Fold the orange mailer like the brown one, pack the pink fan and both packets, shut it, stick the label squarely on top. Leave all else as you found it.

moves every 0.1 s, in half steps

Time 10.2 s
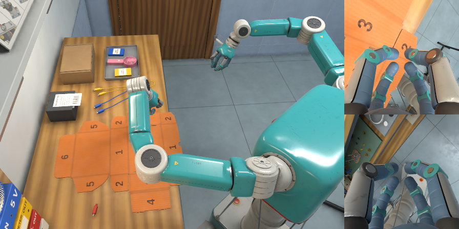C549 R561712513457588481590543496016t500485623i515500623m500515623r485500623e658660515 L489712447522588541503457590016t500515623i515500623m500485623r485500623e492676357

B500451501
R496498494 L496498494 B504451504
B514451502
R502500506500500500500 L502498504 B527451515
B538452520
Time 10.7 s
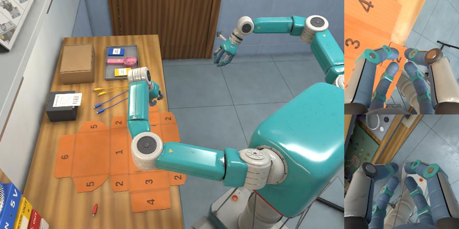C549 R564712522456588484590543491016t500485623i515500623m500515623r485500623e657660520 L488711459523588540508457590016t500515623i515500623m500485623r485500623e486676367

B547453521
B554454522
R502496500 B559455523
B561456523
B560457523
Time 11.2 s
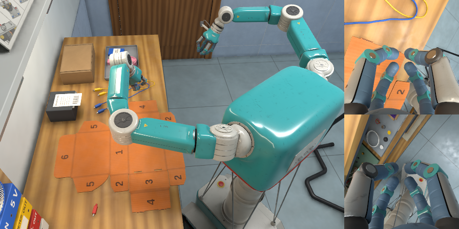C549 R543712546456588484590543491016t500485623i515500623m500515623r485500623e638660543 L468712483524588540508457590016t500515623i515500623m500485623r485500623e466676391

B556458524
B550459524
B541460524
R502496496 L502496496 B530460524
B518460524
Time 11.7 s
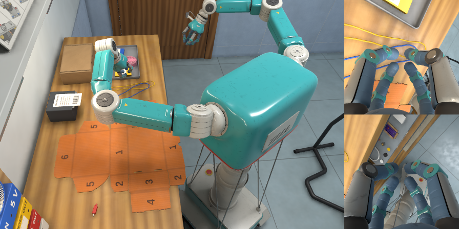C549 R528713566456588484590543491016t500485623i515500623m500515623r485500623e622660562 L452712503524589540508457590016t500515623i515500623m500485623r485500623e451676410

B507460526
B501460531
B498462527
B498464520
B498465526
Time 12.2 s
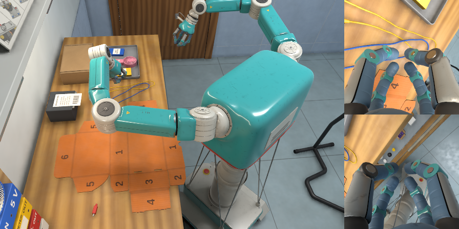C549 R517712561458588480590543499016t500485623i515500623m500515623r485500623e611660566 L447712492520588542500457590016t500515623i515500623m500485623r485500623e454676399

B498466541
B498467547
L500498498 B498470549
R500500504 B498472559
R498498496 B499474566
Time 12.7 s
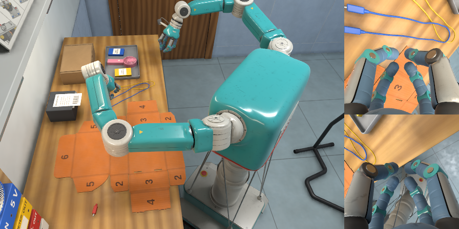C549 R498712547462588473589543515016t500485623i515500623m500515623r485500623e586660569 L442712466512589545484457589016t500515623i515500623m500485623r485500623e467676373

L500498496 B499477568
R500498502 B499479574
R500498498 B500482576
L500498498 B501485576
B501488579
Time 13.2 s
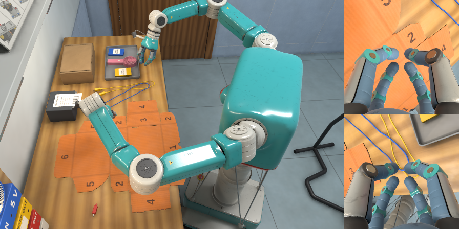C549 R475712519471588464582543539016t500485623i515500623m500515623r485500623e553660564 L443712426500588547461457581016t500515623i515500623m500485623r485500623e492676343

L500498498 B502490580
B502494573
B503496570
B503499566
B503501561
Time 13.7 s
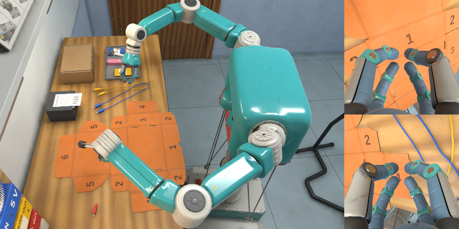C549 R458712486482588457568543560016t500485623i515500623m500515623r485500623e522660551 L453712387487588545440457567016t500515623i515500623m500485623r485500623e522676322

B503503553
B503505544
L498498502 B502507535
B501509525
B501510516
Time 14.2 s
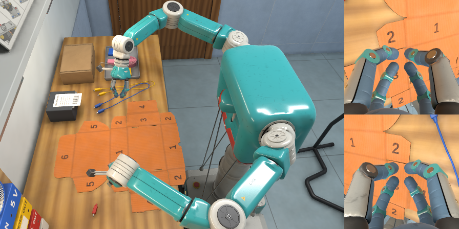C549 R451712462490588455556543571016t500485623i515500623m500515623r485500623e505660540 L464712365479588542429457555016t500515623i515500623m500485623r485500623e541676314

R504496506 L502496504
R502496504
L502496502
hold
hold
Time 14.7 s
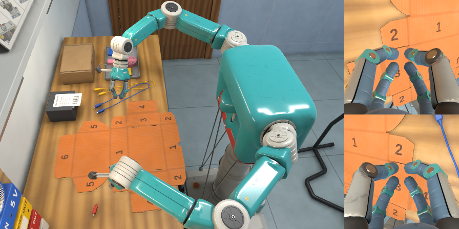C549 R451712461490588454555543572016t500485623i515500623m500515623r485500623e503660539 L465712363479588541428457554016t500515623i515500623m500485623r485500623e542676313

hold
R501540490512502495500 L498538496490498493500 B500500500
R499584478526502491500 L494580492479496483500
R497602474529502488500 L492598496475496479500
R499594482527502489500 L494590502477498481500
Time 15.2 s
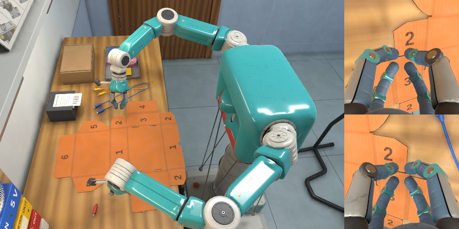C549 R450727457496595468558528576016t500485623i515500623m500515623r485500623e499665528 L463727362488595530423472557016t500515623i515500623m500485623r485500623e537679318

R504564492518502493500 L500560504485498491500
R504532496 L502530502
R504510498 L504510502500500500500
hold
Rm500501501 L500498500
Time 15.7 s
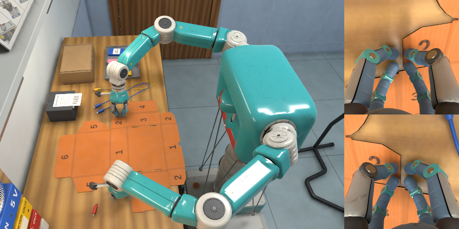C549 R451736456498597476560521578015t500485623i514500623m500514622r486500623e497669522 L463736363492597524421479558016t500515623i515500623m500485623r485500623e534683321

hold
hold
hold
Ri501500500m500502502r499500500
L500498498
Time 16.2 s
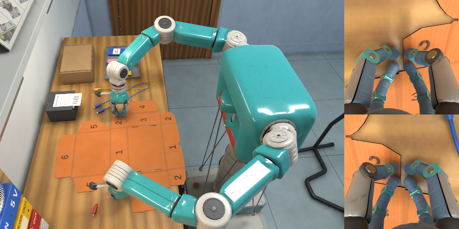C549 R451736456498597476560521578015t500485623i514500623m500513622r486500623e497669522 L463736363492597524421479558016t500515623i515500623m500485623r485500623e534683321

Rm500503502
L500498500
Ri502500501m500504502
Rm500505502
hold
Rm500505503 L500502500m500500501
Rm500506503 L500504500
hold
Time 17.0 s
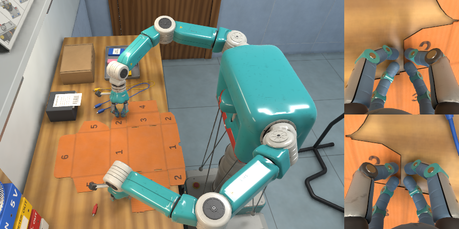C549 R451736456498597476560521578014t500485623i514500623m500513622r485500623e497669522 L463736362492597524421479558015t500515623i514500623m500487623r485500623e534683321

Lm500498501
Rm500507503
hold
R502502494m500508503 L500504508m500497501
R501502484 L497502520
R501502480490500499500i502500501m500508503 L495500522508502502500m500496502
R501502488476498497500i500500501m500507503 L499500512522502503500
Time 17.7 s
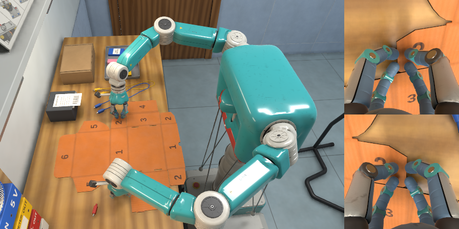C549 R450736454498597475560521577017t500485623i516500623m500515623r485500623e497670521 L462736365491597524422478558015t500515623i514500623m500486623r485500623e533683322

R504502496466496496500i499500500 L500500504532502504500
R504504498462498494500m500504502 L500500504538502504500
R504504498462498494500i497500498m500503502 L502500504538502506500
R506502496462496494500 L502498504538502506500
R506502496462496494500i496500498m500502502 L502498504538502506500m500499501
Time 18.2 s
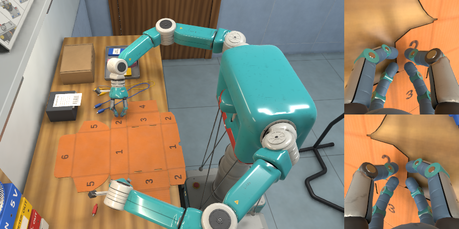C549 R450735455503585447560541569019t500485623i517500624m500517623r485500623e500679534 L462735364488585551423459550017t500515623i516500624m500484623r485500623e539690317

R506500496460498494500 L502496506538504506500i498500499
R506496494468498496500i495500498m500501502 L500492506530504504500m500500501
R505490490 L501486510518502503500m500501501
R505476482498500500500i499500500m500500502 L501474516502500502500
R509460476508502502500i501500501m500498501 L499462524492500498500m500506498
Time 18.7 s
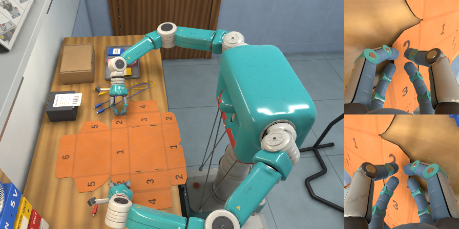C549 R450733455506571430561553560024t500485623i513500622m500523626r485500623e501685538 L462732364487571569426447540023t500515623i515500623m500478626r485500623e542694315

R510450465508500504500i502500501m500493498 L498454538492500498500m500509497
R511448451502500502500m500488497 L497452550496500500500m500511496
R513456435m500485495 L493460562m500512496
R514470423m500484495e486482455 L488476571m500508498
R512488423m500492497e490488456 L490494573i502500502m500502501
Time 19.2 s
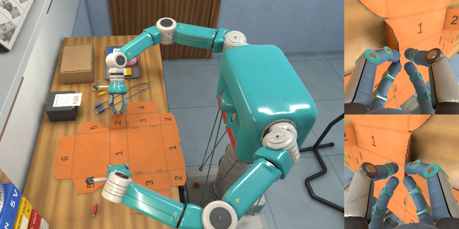C549 R452721444506575434560550562011t500485623i514500623m500509621r485500623e499676531 L461720375487575565426449543010t500515623i511500621m500491620r485500623e537688319

R510500425 L490504573i505500503m500498502
R510510429m500502501 L492510571i502500501m500497502
R513522435m500503502r501500500 L493522564m500496502
R511536443506500502500m500504502 L495536556494500500500m500496502
R510546453518500503500m500505502 L494548546482498497500m500496501
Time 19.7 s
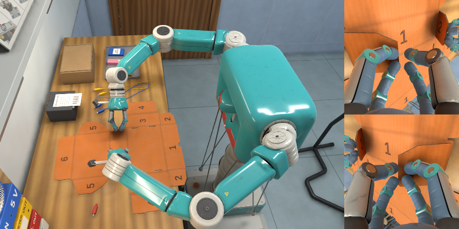C549 R454727426505576435560549563011t500485623i514500623m500510622r485500623e496678516 L458726393487576564425450544013t500515623i515500623m500488623r485500623e530690327

R506544468520502505500 L496546534480498497500
R505538482512502503500m500503501 L499536518
R510506503506500502500 L512504501494500500500m500498500
R523462523508500500500m500504501 L529464484490500499500
R536434540512500501500m500505501 L546436470488500497500m500496501
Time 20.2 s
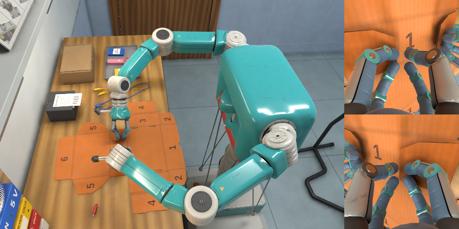C549 R456733423503583444560543568014t500485623i514500623m500512622r485500623e496675512 L459732397488583555424457549014t500515623i514500623m500487622r485500623e529688329

R553434553514500503500 L568436462486500499500
R565458561514500501500m500501500 L582460460486498499500m500499501
R569484564512502499500m500499500 L586484459488498497500m500501500
R573498564512500501500 L588500459488500497500
R575504562514500501500e523458553 L590504461488500497500e558476451
